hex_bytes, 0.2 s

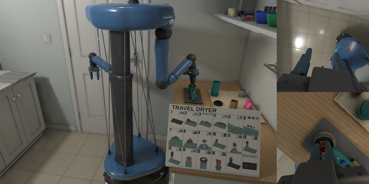R 464 622 1563, 23 95 21, 67 0 -74, 14. L -435 698 1845, 0 100 0, 99 0 -17, 56. Base. Camera 1547, 0 42 91, 100 0 0

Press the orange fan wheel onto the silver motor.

7EB7FF838800800800FEA800800800800800800666800800800
